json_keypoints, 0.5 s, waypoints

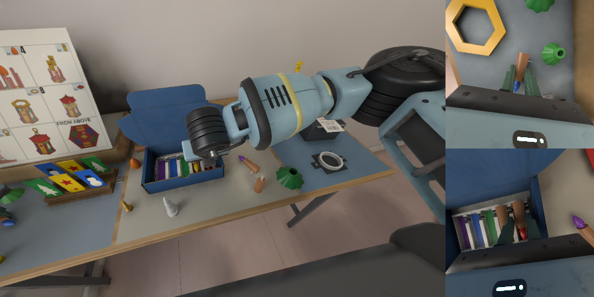R 523 -17 32, 47 4 -88, 7 -100 0, 25. L 431 494 20, 12 36 -93, 95 -31 0, 19. Base. Camera 224 -15 395, 66 -12 -74, -19 -98 0
{"right": {"points": [467.2, -21.9, 137.6, 521.5, 4.9, 31.7, 524.8, -39.6, 31.5]}, "left": {"points": [417.3, 450.9, 130.7, 450.1, 487.9, 19.6, 412.5, 500.0, 19.6]}, "base": [0.0, 0.0, 0.000]}

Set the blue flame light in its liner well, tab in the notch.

{"right": {"points": [467.5, -22.5, 155.0, 521.3, 4.4, 48.8, 524.6, -40.1, 48.6]}, "left": {"points": [417.5, 447.5, 152.5, 448.3, 484.8, 41.3, 415.8, 495.8, 41.3]}, "base": [-0.1, 0.0, 0.000]}
